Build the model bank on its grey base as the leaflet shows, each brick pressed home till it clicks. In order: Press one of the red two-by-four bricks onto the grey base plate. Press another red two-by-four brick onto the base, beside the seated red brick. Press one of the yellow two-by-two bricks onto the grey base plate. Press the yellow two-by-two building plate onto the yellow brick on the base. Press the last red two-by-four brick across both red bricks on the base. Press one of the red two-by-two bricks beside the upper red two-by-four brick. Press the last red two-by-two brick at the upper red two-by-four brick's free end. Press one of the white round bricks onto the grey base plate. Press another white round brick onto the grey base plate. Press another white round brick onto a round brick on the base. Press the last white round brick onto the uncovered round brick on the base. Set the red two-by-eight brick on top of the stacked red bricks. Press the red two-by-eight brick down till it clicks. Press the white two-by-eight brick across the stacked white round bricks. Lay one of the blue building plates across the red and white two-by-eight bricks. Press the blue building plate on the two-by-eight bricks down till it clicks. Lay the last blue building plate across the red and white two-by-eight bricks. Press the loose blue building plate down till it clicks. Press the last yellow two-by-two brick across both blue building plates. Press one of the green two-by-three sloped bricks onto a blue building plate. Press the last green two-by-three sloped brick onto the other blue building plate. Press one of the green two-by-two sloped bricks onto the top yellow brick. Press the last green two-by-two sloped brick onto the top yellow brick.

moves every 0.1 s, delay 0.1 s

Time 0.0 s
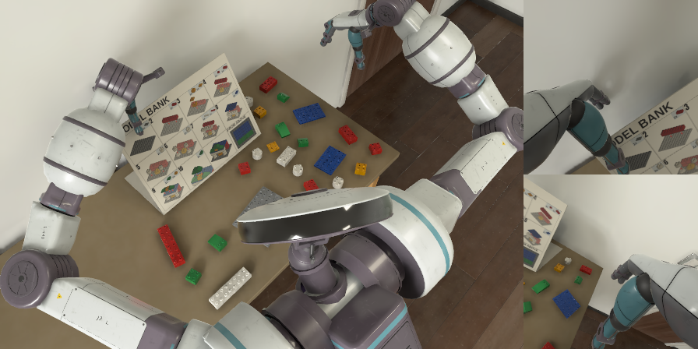C557 R562748523500600500433500574119t521486652i530630654m506630655e659746443 L408742459500600500567500426119t522514652i530370654m506370654e386733339

hold
L500495500
L500488500
L500477498
L499468495
L495467480
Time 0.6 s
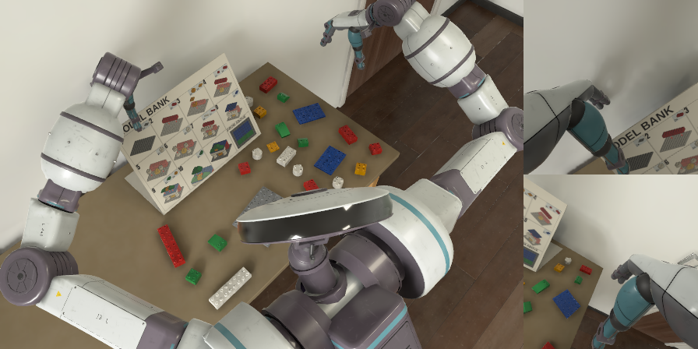C557 R562748523500600500433500574119t521486652i530630654m506630655e659746443 L408734458500600500567500426119t522514652i530370654m506370654e387729340

L489476460e487491469
L484488443e481498450
L481491436
L481493435
L483494436
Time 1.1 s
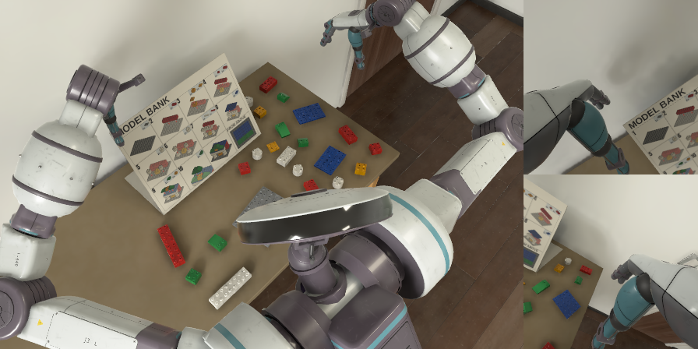C557 R561747523500600500433500574119t521486652i530630654m506630655e659746443 L401726432500600501567501426119t522514652i530370654m506370654e379727318

L483496436e490503440
L483496435e493501438
L482496434e496502436
L482497435e500501436
L482498436e503502432
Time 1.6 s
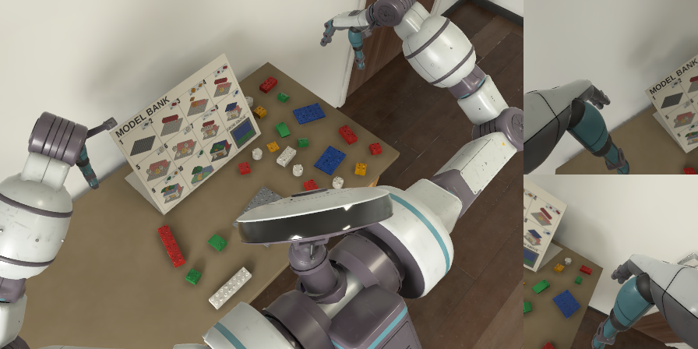C557 R562747523500600500433500574119t521486652i530630654m506630655e659746443 L392724400500600501567501426119t522514652i530370654m506370654e376729287

L482498436e507501430
L482499435e512499430
L482499435
L483500435499500500500
L483502436
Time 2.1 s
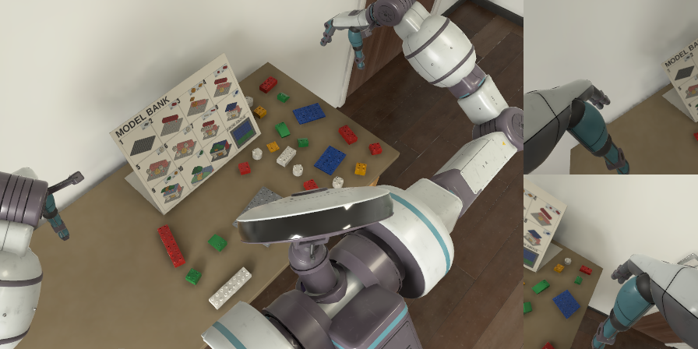C557 R562748523500600500433500574119t521486652i530630654m506630655e659746443 L382724368500600500567500426119t522514652i530370654m506370654e382729251

L483501436
L483502437
L483502436
L483503436e552479431
L483504437e556478437
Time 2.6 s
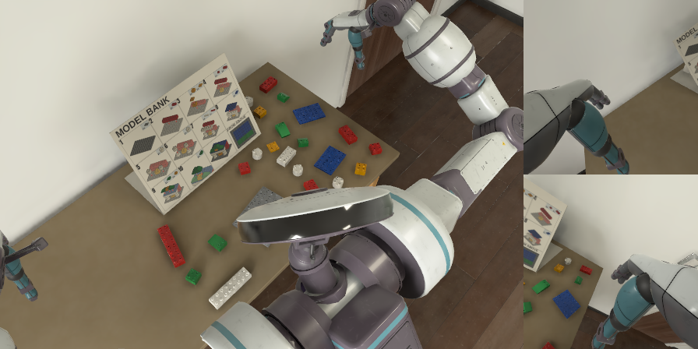C557 R562747523500600500433500574119t521486652i530630654m506630655e659746443 L373725336500600500567500426119t522514652i530370654m506370654e403721214

L483505440e555482446
L485504446
L487505454
L490503466
L493502477
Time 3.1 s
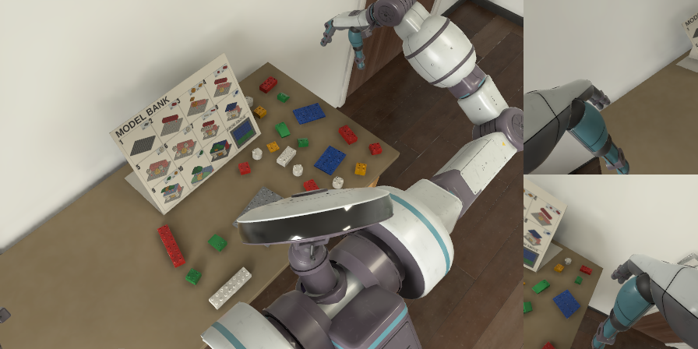C557 R562747523500600500433500574119t521486652i530630654m506630655e659746443 L366727311500600501567500426119t522514652i530370654m506370654e426714193

L496502487
hold
hold
hold
B500500499
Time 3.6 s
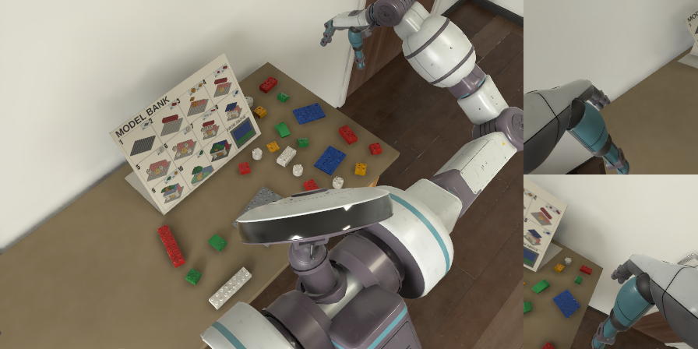C557 R562747523500600500433500574119t521486652i530630654m506630655e659746443 L365727307500600500567500426119t522514652i530370654m506370654e429713191

B497499491
B492497476
B487495459
B483493445
B479492434
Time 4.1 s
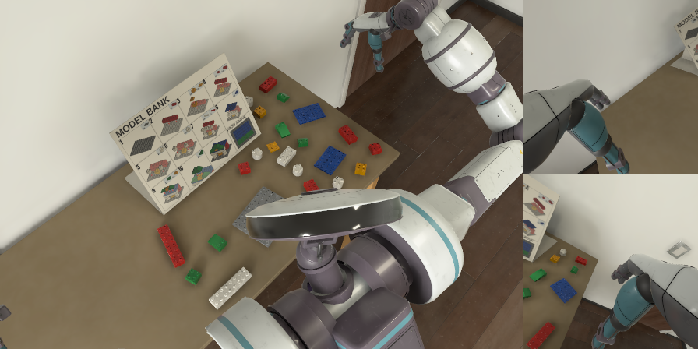C557 R587747519500600500440500580119t521486652i530630654m506630655e676745430 L370727324500600500559500420119t522514652i530370654m506370654e422713201

B476491427
B475491423
B476491425
B478492430
B481492440
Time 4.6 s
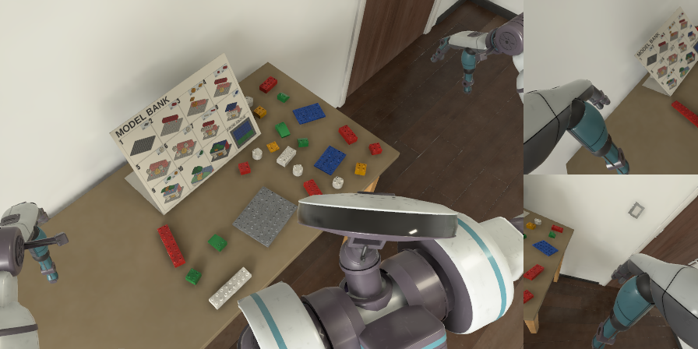C557 R651748496499600500463500593119t521486652i530630654m506630655e714746388 L391727362500600500537500407119t522514652i530370654m506370654e410713231

B485494452
B490496467
B495498483
hold
hold
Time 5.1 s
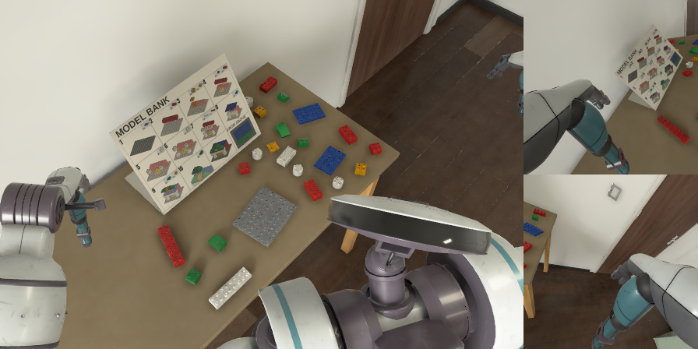C557 R675747483499600500473500596119t521486652i530630654m506630655e726746368 L403727376500600500527500404119t522514652i530370654m506370654e408713244

hold
hold
hold
hold
Re498507503
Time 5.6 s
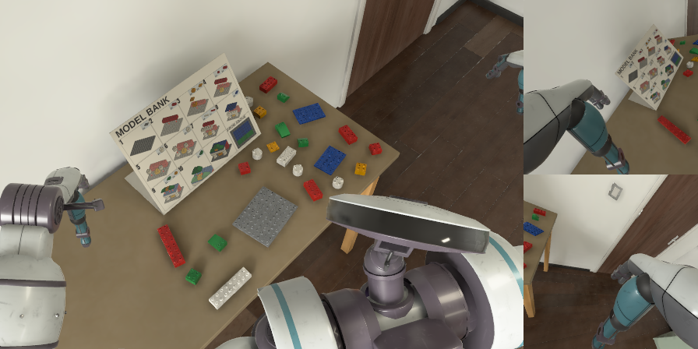C557 R674747483500600500473500596119t521486652i530630654m506630655e726746368 L402727376500600500527500404119t522514652i530370654m506370654e408713244

Re496511506
Re495514507
Re494515508
Re493519508
R500500500e492517510
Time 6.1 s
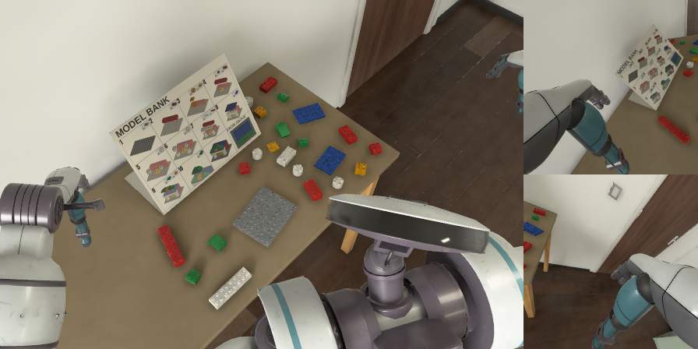C557 R674747483500600500472500596119t521486652i530630654m506630655e723753372 L402727377500600500527500404119t522514652i530370654m506370654e408713244

Re492518509
R501500500e490518512
Re489520512
Re489518512
hold
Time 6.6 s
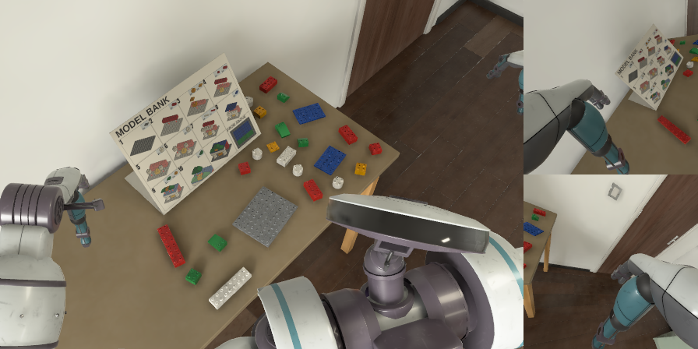C557 R674748483500600500472500596119t521486652i530630654m506630655e718763377 L402727377500600500527500404119t522514652i530370654m506370654e408713244

hold
hold
hold
R492501503t500502501i500498501m500497500
R484503507500498500500t500506501i500494501m500494500
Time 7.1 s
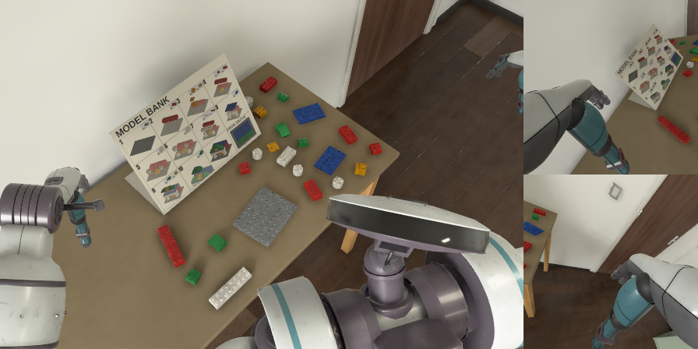C557 R673748483500600500472500596119t521487652i530629654m506630654e718763378 L402727377500600500527500404119t522514652i530370654m506370654e408713244

R472505511500497500500t500509501i500491501m500491500e499489510
R464506514500496500500t500510501i500490500m500490500
R459507516500496500500t500510500i500491500m500489500e500477514
R459507517501496500500t500510500i500491500m500489500e498480515
R459508517501496501500t500511500i500490500m500489500
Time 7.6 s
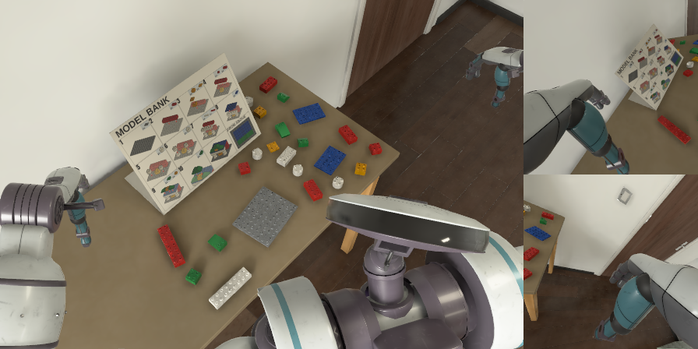C557 R656751490501600499467501594091t522502653i530613655m506614654e718753384 L402727377500600500527500404119t522514652i530370654m506370654e408713244

R455510518501495502500t500511500i500489500m500489500
R450511520500494502500t500511500i500489500m500489500
R445512523500494501500t500510500i500490500m500489500
R441513524501494500500t500510500i500490500m500490500
R438514524501494500500t500509500i500495500m500495500
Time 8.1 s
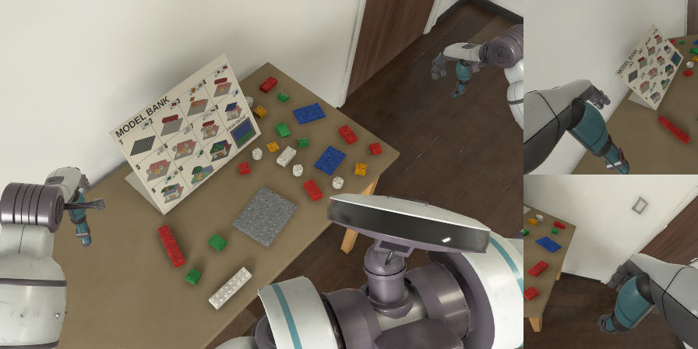C557 R631756501500600499458501591057t522519653i530596655m506596655e703762403 L402727377500600500527500404119t522514652i530370654m506370654e408713244

R438515524501494500500t500507500i500495500m500495500
R439515524501493500500t500502500i500496500m500496500
R439516525501493500500t500499500i500498500m500499500
R439516525501493501500t500507499i500494499m500497499
R439517524501494501500t500502500i500499500m500499500
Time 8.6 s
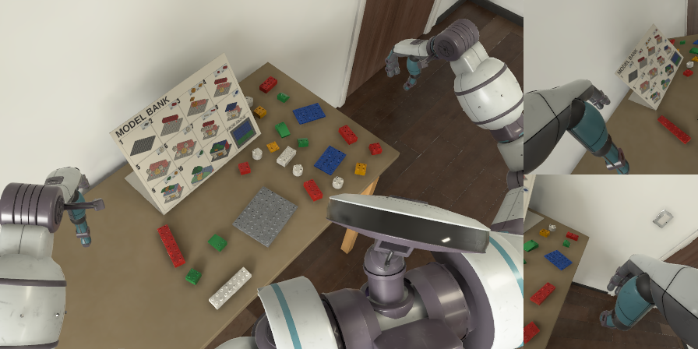C557 R600764514500600499447501585045t522525653i530590655m506591654e679770422 L402727377500600500527500404119t522514652i530370654m506370654e408713244

R439518524501494500500t500504500i500497500m500498500
R440518524501494500500t500498500i500502500m500500501
R440518524500494501500
R440519524501494501500
R440520524501493500500
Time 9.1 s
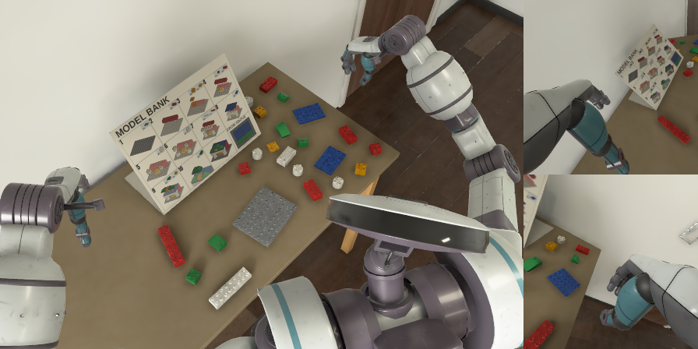C557 R569772526500600499439501579044t521526653i530590654m506590655e654773435 L402727377500600500527500404119t522514652i530370654m506370654e408713244

R440520525501493500500
R441521525501494501500
R441521525501494501500
R441523524501494501500
R441522524501494500500
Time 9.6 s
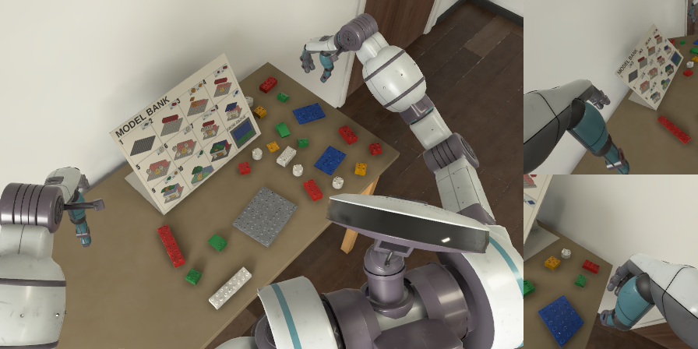C557 R539782538500600499430501571044t521526653i530590654m506590655e627771443 L402727377500600500527500404119t522514652i530370654m506370654e408713244

R443523524501494500500
R444522523501494501500
R451521520501495501500e452483504
R459519517502496501500e460481504
R473517513502497501500e472486502
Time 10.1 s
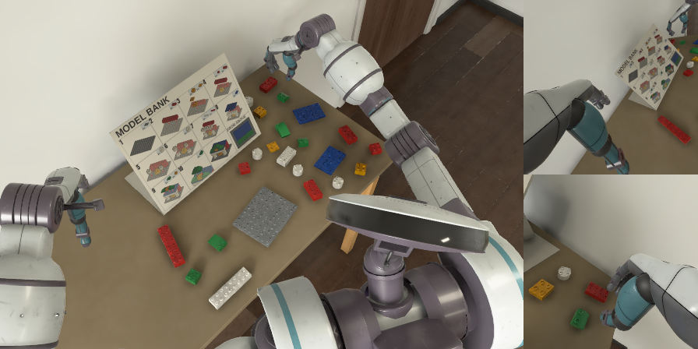C557 R512793548501600499423501564044t521526653i530590654m506590655e600762446 L402728377500600500527500404119t522514652i530370654m506370654e408713244

R484515508501498501500
R494511505
R499506502
hold
hold
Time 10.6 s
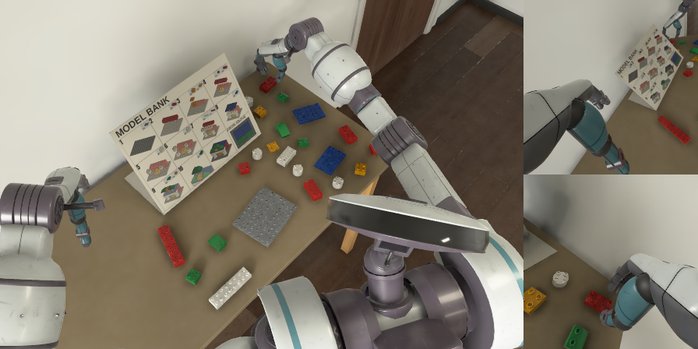C557 R508797551500600500422500562044t521526653i530590654m506590655e595760446 L402727377500600500527500404119t522514652i530370654m506370654e408713244

hold
R496505498
R492510496
R491517494
R494518495
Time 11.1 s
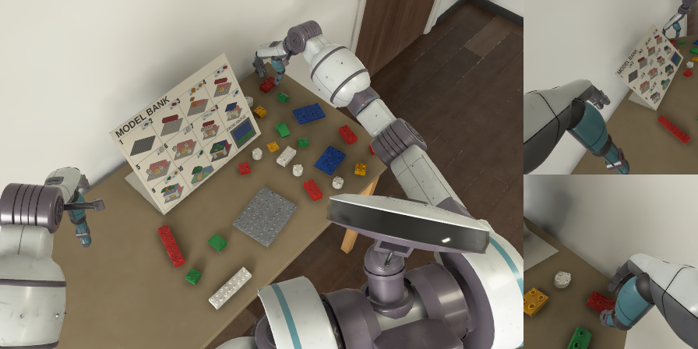C557 R505800549500600500422500562044t521526653i530590654m506590655e594762445 L402727377500600500527500404119t522514652i530370654m506370654e408713244

R497516496
R499509498
R500504499
R500501500
hold
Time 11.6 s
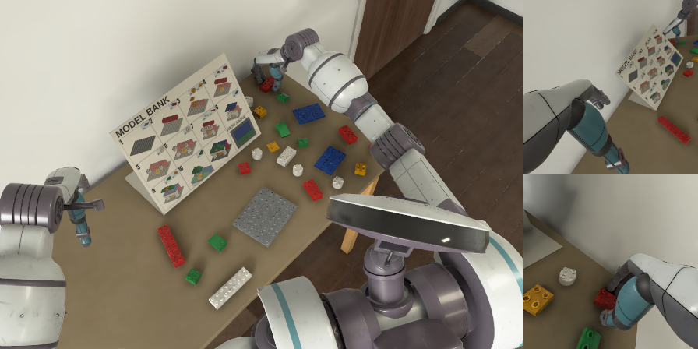C557 R505805548500600500422500562044t521526653i530590654m506590655e594765444 L402727377500600500527500404119t522514652i530370654m506370654e408713244

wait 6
R499500500
R499502500
R500503500
R501504500
R500500500
Rm500500499
hold
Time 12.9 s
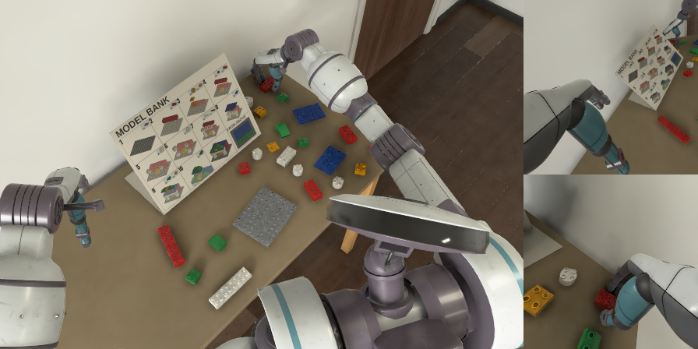C557 R505805548500600500422500562044t521526653i530590654m506590655e594765444 L402727376500600500527500404119t522514652i530370654m506370654e408713244

hold
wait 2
R501497499t500502500i500498500m500498500
R502494498t500506500i500494500m500495500
R502494498t500509500i500491500m500492500
Rt500511500i500490500m500490500
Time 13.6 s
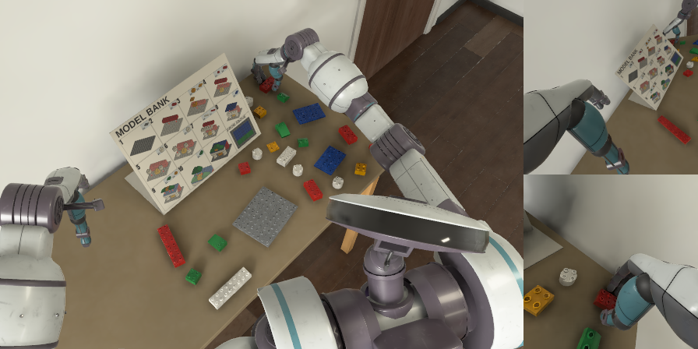C557 R505804548500600500422500562037t522530653i530586654m506586654e595765445 L402727377500600500527500404119t522514652i530370654m506370654e408713244

Rt500502500i500499500m500500501
Rt501510497i500494498m500499499
Rt502521493i500488495m500495497
Rt502526491i500483494m500491496
Rm500492497
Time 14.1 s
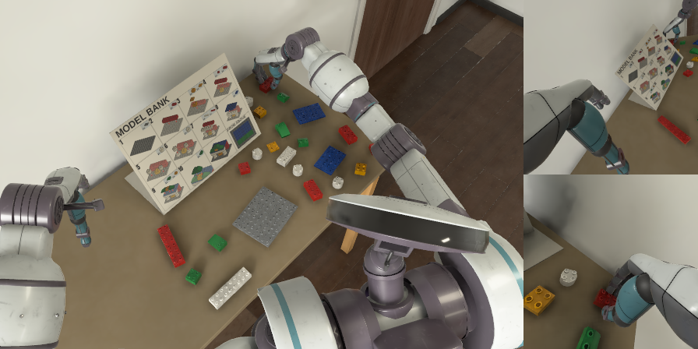C557 R505804548500600500422500562027t522535652i530582654m506583654e595765445 L402727377500600500527500404119t522514652i530370654m506370654e408713244

R500496500t502525492i500482495m500491497
R500489501
R501480498
R503472492i499483495
R507473479
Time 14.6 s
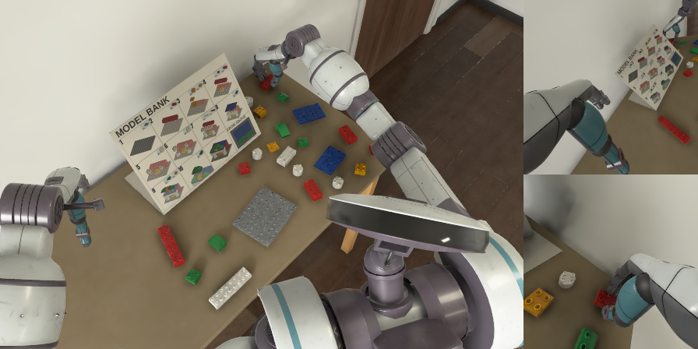C557 R505800548500600500422500562026t521536652i530581654m506582654e595763445 L402727377500600500527500404119t522514652i530370654m506370654e408713244

R513480461500499500500
R517490446
R518493440e548530490
R515494438499499500500
R512495436499498499500
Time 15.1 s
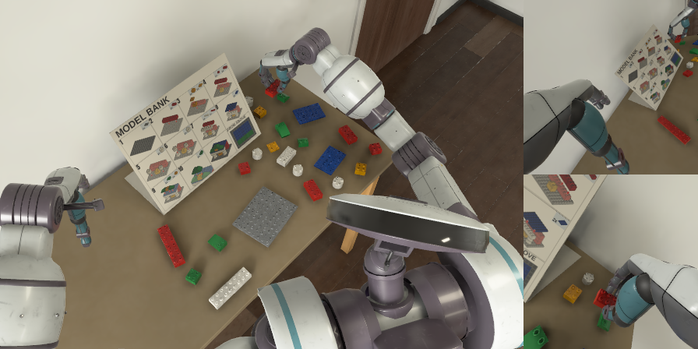C557 R511790528500600501422499562026t521536652i530581654m506582653e613774442 L402727377500600500527500404119t522514652i530370654m506370654e408713244

R509497435
R507498435498498500500
R504499435
R501499435
R497500435499499499500e511513491
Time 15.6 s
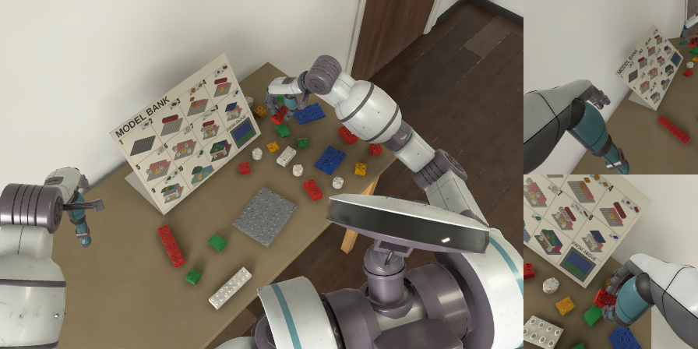C557 R515788496499600502420498560026t521536652i530581654m506582653e629785436 L402727377500600500527500404119t522514652i530370654m506370654e408713244

R495502436499498499500e507512492
R492503436e501513492
R489505436498498499500e495514492
R486505436
R484506437
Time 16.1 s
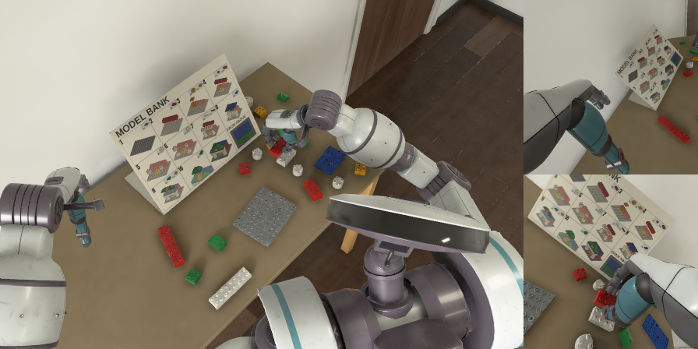C557 R512789461500600501419499558026t521536652i530581654m506582653e630794430 L402727377500600500527500404119t522514652i530370654m506370654e408713244

R482507439499498500500
R480507442
R481509450
R484512460
R490515474
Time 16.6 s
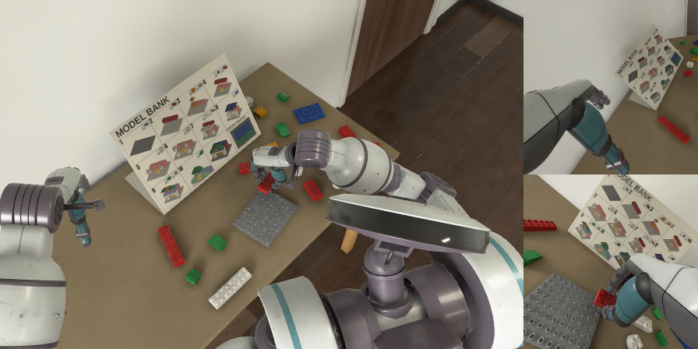C557 R503793433500600501418499557026t521536652i530581654m506582653e620801426 L402727376500600500527500404119t522514652i530370654m506370654e408713244

R494516487499499500500
R498512497
R500507500
hold
hold
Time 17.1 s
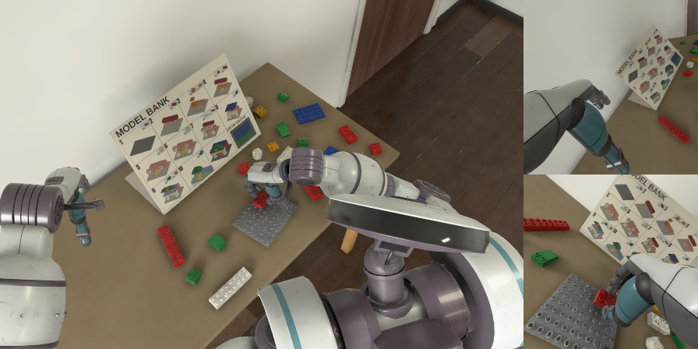C557 R501799428500600500417500556026t521536652i530581654m506582653e620804424 L402727377500600500527500404119t522514652i530370654m506370654e408713244

hold
hold
hold
R501500500
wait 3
R499503500
R497505500500501500500
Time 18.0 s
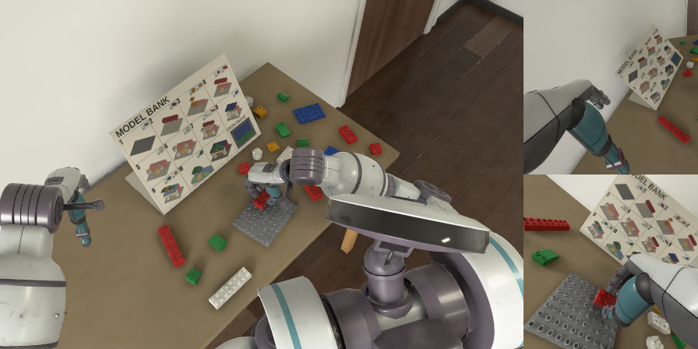C557 R501799428500600500417500556026t521536652i530581654m506582653e621804423 L402727377500600500527500404119t522514652i530370654m506370654e408713244

R497506500
R499504500
R500504500
R500504500
hold
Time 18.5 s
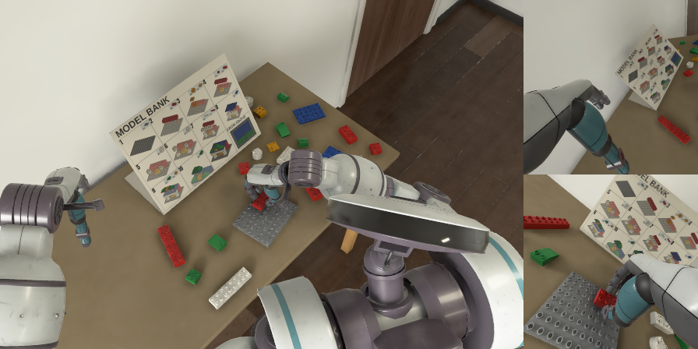C557 R500801428500600500418500557026t521536652i530581654m506582654e621805423 L402727377500600500527500404119t522514652i530370654m506370654e408713244

hold
R500505500
R500508500
R500510500e505501498
R500513500
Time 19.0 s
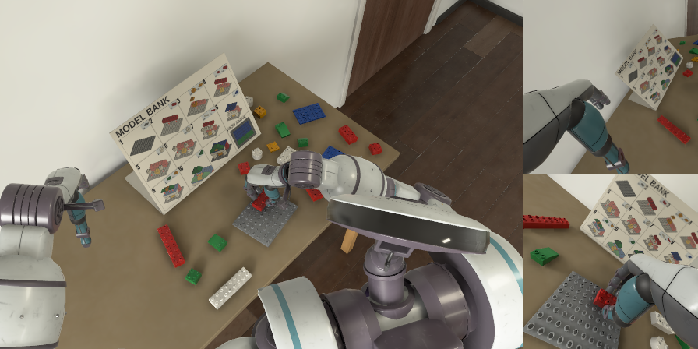C557 R500802428499600500418499557026t521536652i530581654m505582653e621805422 L402727376500600500527500404119t522514652i530370654m506370654e408713244

hold
hold
hold
R500505500t501513497i500491498m500496499
R500501500t500501500i500499500m500499500
R500501500t500499500i500501500m500501500
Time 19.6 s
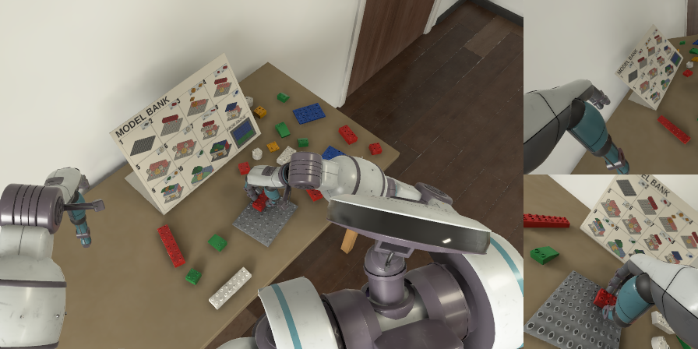C557 R500802428500600500418499557027t521535653i530582654m505583654e621805422 L402727376500600500527500404119t522514652i530370654m506370654e408713244

hold
Rt500500499i500501500m500501500
Ri500501500m500501500
R500500500t500499500m500501500
R500497500
R500490500
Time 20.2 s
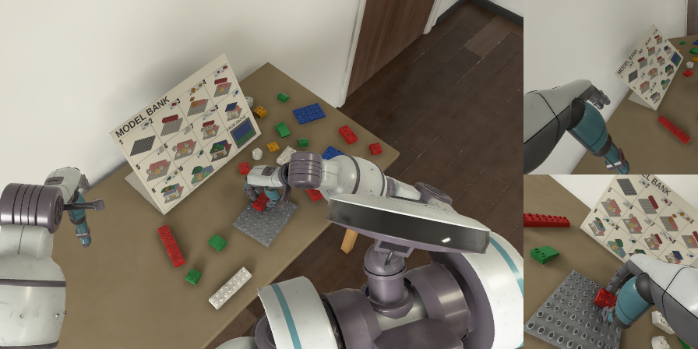C557 R500802428500600500418500557031t521533652i530584654m505585654e621805422 L402727377500600500527500404119t522514652i530370654m506370654e408713244

R502482503500499500500m500499500
R509475509500496500500t500499500
R519474518500492500500t500496500i500503500m500503500
R532479531500486500500t500494500i500505500m500506500
R541487541500481500500t501495501m500505501
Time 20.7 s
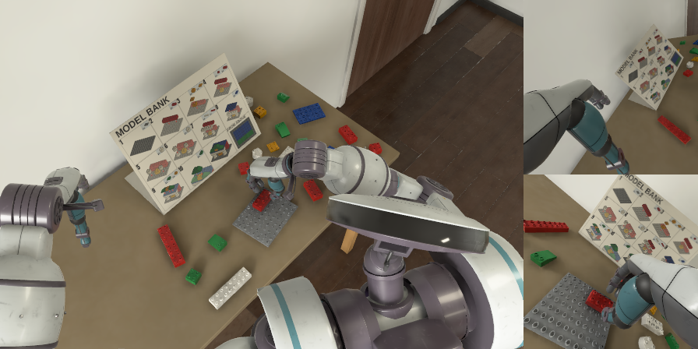C557 R505792432500600500414500551035t521530652i530586654m505586654e627799427 L402727376500600500527500404119t522514652i530370654m506370654e408713244

R547492547500478500500
R549495549500478500500i500502500
R549496549499478500500
R549499548499478500500
R548500548500478500500
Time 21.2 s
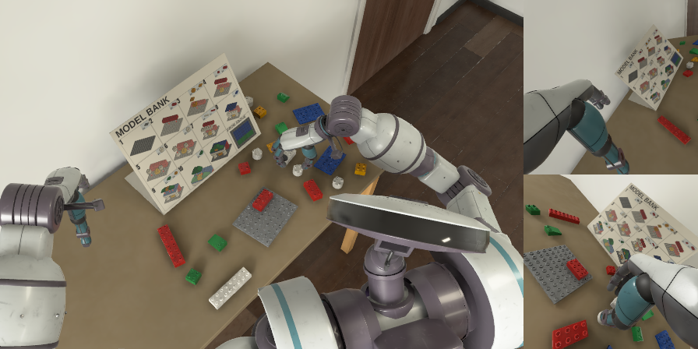C557 R529789455500600500401500515044t522526653i530590654m505590655e651789427 L402727377500600500527500404119t522514652i530370654m506370654e408713244

R548503549500478499500
R548504549500478499500
R548507548500478499500
R547508546500478500500
R543509543500480499500
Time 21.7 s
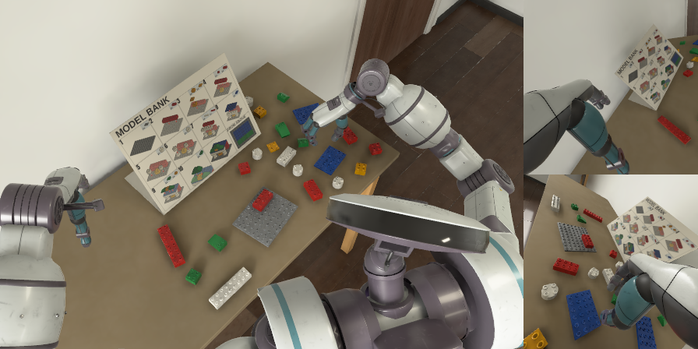C557 R553791479499600500403499477044t522526653i530591654m505590655e659782428 L402727377500600500527500404119t522514652i530370654m506370654e408713244

R537510537500483499500
R529511529501486498500
R519511519501491498500
R510510510501495498500
R504506504500498499500
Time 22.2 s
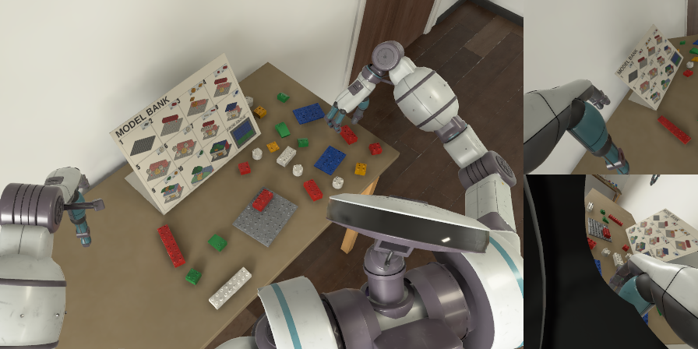C557 R569796494499600500411499454044t522526653i530591654m505590655e658778431 L402727377500600500527500404119t522514652i530370654m506370654e408713244

hold
hold
hold
Re507491502
Re514479504
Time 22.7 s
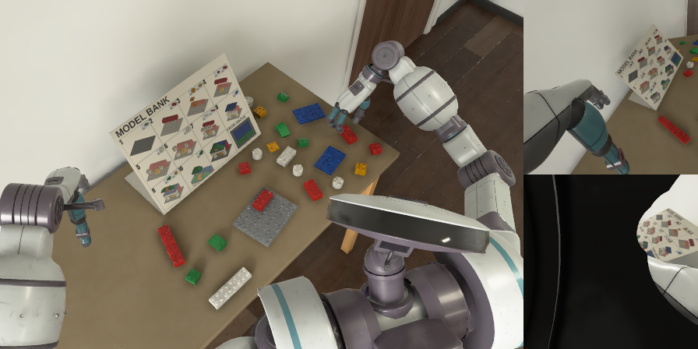C557 R569797495500600500412500453044t522526653i530591654m505590655e658777431 L402727377500600500527500404119t522514652i530370654m506370654e408713244

Re519470505
R500500500e518469505
Re517469505
Re515469504
Re513469504
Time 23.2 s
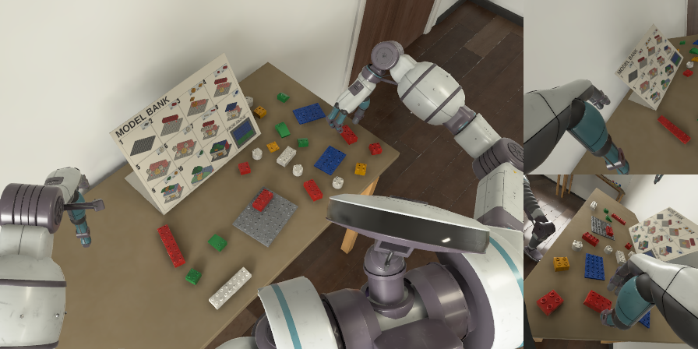C557 R569797495500600500412500453044t522526653i530591654m505590655e667762434 L402727377500600500527500404119t522514652i530370654m506370654e408713244

Re512469503
Re510470503
Re508470503
Re506470503
R500500500e505470503
